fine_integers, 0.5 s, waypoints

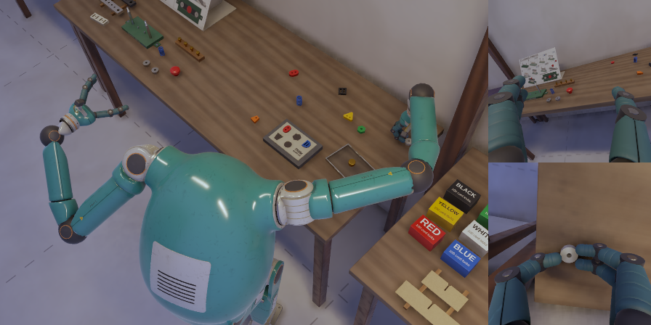R 565 -456 7, -1 0 -100, 17 98 0, 18, tips 0 -20 130, 12 16 131, -12 15 131. L 262 499 221, 96 -27 -7, -27 -89 -36, 126, tips 0 75 145, 12 -74 147, -12 -74 147. Base. Camera -547 -493 1445, 48 30 -82, 41 -91 -10
56532,-45633,673,-2737,-31227,1,1793,0,-1952,13011,1151,1593,13118,-1152,1509,13114,26228,49936,22073,-21390,7007,-20981,12610,0,7515,14544,1152,-7409,14653,-1151,-7409,14653,0,0,0

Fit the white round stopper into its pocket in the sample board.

56448,-45459,1883,-2606,-31218,21,1500,0,-1720,12772,1152,1494,12943,-1151,1501,12954,26235,49925,22078,-21391,7007,-20979,12610,0,7516,14543,1152,-7410,14652,-1151,-7410,14652,-10,-11,-1
